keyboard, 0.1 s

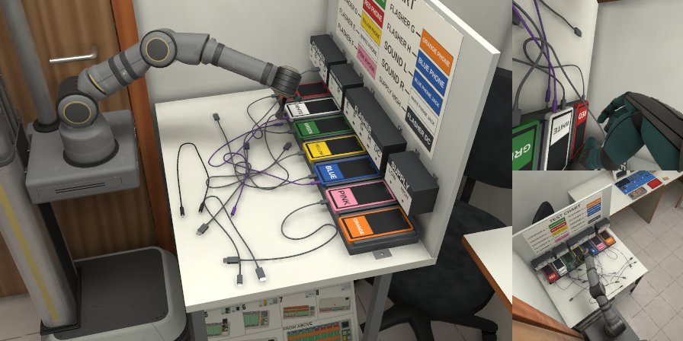R 90 832 1301, 54 72 44, -63 -1 78, 15, tips 14 20 91, 14 59 92, 5 37 63. Base. Camera 1760, -1 65 76, 100 1 0

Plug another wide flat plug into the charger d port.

> a3 f16 s16 q3
